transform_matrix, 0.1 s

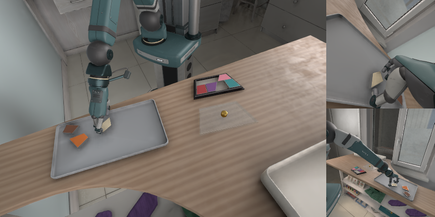R 597 189 22, 14 -13 -98, 85 52 5, 36, tips 15 12 111, 15 82 113, 6 43 74. Base. Camera 735 601 530, -46 -42 -78, -58 81 -9
matrix: -0.505 0.852 0.139 0.597 0.844 0.521 -0.127 0.189 -0.181 0.053 -0.982 0.022; gripper: 0.036; thumb: 0.015 0.012 0.111; index: 0.015 0.082 0.113; middle: 0.006 0.043 0.074
base: 0.000 0.000 0.000

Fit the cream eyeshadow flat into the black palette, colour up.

matrix: -0.620 0.758 0.202 0.597 0.728 0.652 -0.211 0.194 -0.292 0.016 -0.956 0.020; middle: 0.006 0.043 0.075
